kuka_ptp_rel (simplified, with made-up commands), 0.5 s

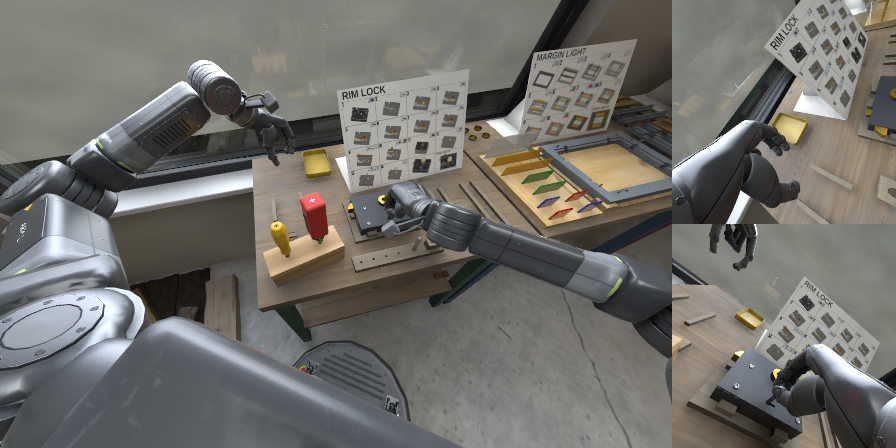R joints 74 30 -90 110 21 -52 67, 500 38 90, 27 23 -94, 78 52 35, 0, tips 15 41 123, 23 52 125, 6 52 125, -10 43 56, -22 42 51. L joints 66 67 -51 100 73 -72 28, 516 355 172, -9 -12 -99, -100 5 8, 46, tips 15 -17 124, 23 -77 125, 6 -77 126, -10 -40 66, -22 -39 59. Torso joints 260. Base. Head 21 51. Camera 97 29 559, 54 23 -81, 36 -93 -2

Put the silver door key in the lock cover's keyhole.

R: PTP_REL {A1 -0.55, A2 -0.16, A3 -0.05, A4 -0.48, A5 -0.57, A6 0.35, A7 0.03}
L: GRIP(45.7)
